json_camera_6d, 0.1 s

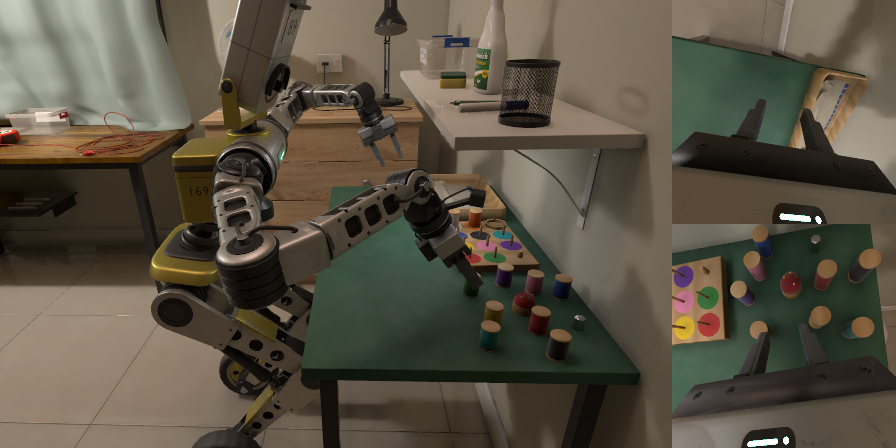R 242 90 791, 60 71 38, 8 41 -91, 42. L 169 -203 1345, 45 82 35, 89 -38 -24, 49. Base. Camera 1212, -3 -91 -42
{"right": {"position": [0.242, 0.090, 0.791], "rotation": [0.798, -0.572, -0.188, 0.084, 0.414, -0.906], "gripper": 0.042}, "left": {"position": [0.169, -0.203, 1.345], "rotation": [0.062, -0.419, 0.906, 0.892, -0.384, -0.239], "gripper": 0.049}, "base": [0.000, 0.000, 0.000]}

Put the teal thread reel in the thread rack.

{"right": {"position": [0.240, 0.110, 0.753], "rotation": [0.798, -0.576, -0.179, 0.095, 0.413, -0.906], "gripper": 0.042}, "left": {"position": [0.169, -0.203, 1.344], "rotation": [0.062, -0.420, 0.905, 0.892, -0.384, -0.239], "gripper": 0.049}, "base": [0.000, 0.000, 0.000]}
